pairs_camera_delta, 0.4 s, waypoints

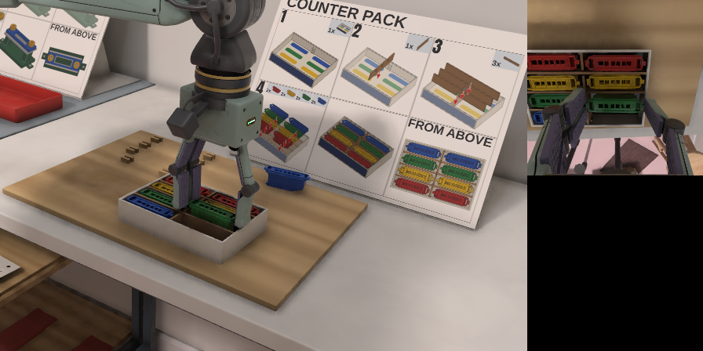R -62 34 730, -10 90 43, 85 30 -43, 73. Camera 1236, 10 -90 -43

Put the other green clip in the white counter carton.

position x=+0 y=+5 z=+3 rotation rx=-0.2 ry=-0.3 rz=-0.2 grip=-9
